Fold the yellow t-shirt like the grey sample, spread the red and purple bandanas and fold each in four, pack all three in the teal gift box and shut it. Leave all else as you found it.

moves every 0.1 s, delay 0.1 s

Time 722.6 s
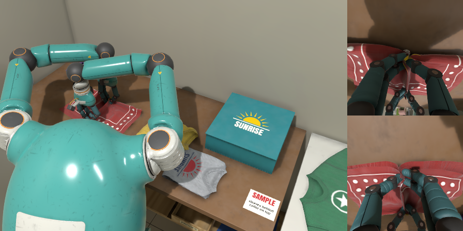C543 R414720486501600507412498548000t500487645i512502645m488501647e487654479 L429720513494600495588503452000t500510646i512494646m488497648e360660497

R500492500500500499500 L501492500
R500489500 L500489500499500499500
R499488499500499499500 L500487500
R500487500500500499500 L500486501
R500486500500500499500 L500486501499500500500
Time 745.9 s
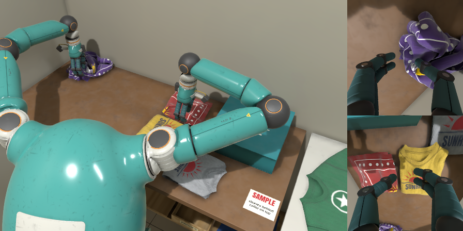C543 R510699467497600509452507412035t500473645i512526647m488526646e568649414 L391711558502600505508495600041t500530645i512471647m488471647e350647491

L499511501e501503502
L500511501e502501501
L500511500
L500509500
L499508500
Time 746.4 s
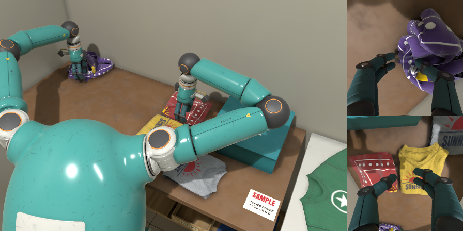C543 R510699467497600509452507412035t500473645i512526647m488526646e568649414 L391717558502600505508495600041t500530645i512471647m488471647e350649492

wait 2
L500500500
hold
Lt500496500i500504500m500504500
L500501500i500505500m500505500
L500502500t500496500i500505500m500505500
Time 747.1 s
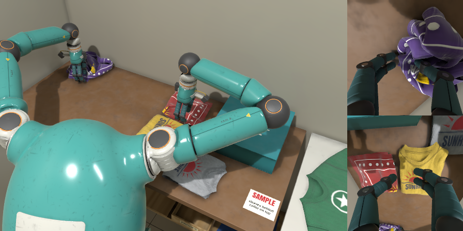C543 R510699467497600509452507412035t500473645i512526647m488526646e568649414 L390719558502600505508495600038t500528645i512473647m488473647e350649492

L500502500t500496500i500505500m500505500
L500502500t500496500i500505500m500505500
Lt500496500i500505500m500505500
Lt500496500i500505500m500505500
Lt500496500i500505500m500505500
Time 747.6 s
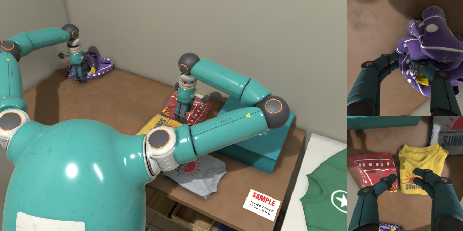C543 R510699467497600509452507412035t500473645i512526647m488526646e568649414 L390720558502600505508495600024t500522645i512481647m488480647e350650492

Lt500496500i500505500m500505500
Lt500496500i500505500m500505500
Lt500496500i500505500m500505500
Lt500496500i500506500m500505500
Lt500496500i500506500m500506500
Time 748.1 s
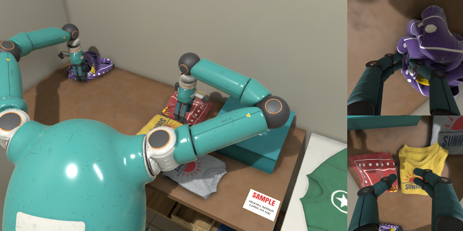C543 R510699467497600509452507412035t500473645i512526647m488526646e568649414 L390720558502600505508495600012t500516645i512487647m488488647e350650492

Lt500496501i500506500m500506500
Lt500495500i500506499m500506499
Lt500495500i500506500m500506500
Lt500494499i500506499m500506499
Lt500493499i500506499m500506499
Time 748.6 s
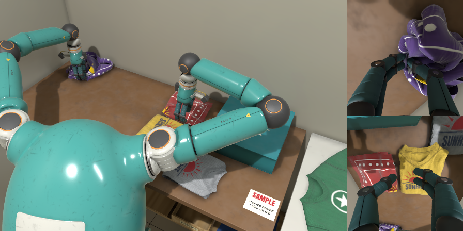C543 R510699467497600509452507412035t500473645i512526647m488526646e568649414 L390720558502600505508495600001t500512646i512494648m488494648e350650492

Lt500495498i500505498m500504498
Lt500489495i500509496m500509496
Lt500483492i500514494m500514494
Lt500482491i500515493m500515493
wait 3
R498499501 L500500500
R495498501 L500497500
R494498501501500501500 L500495500
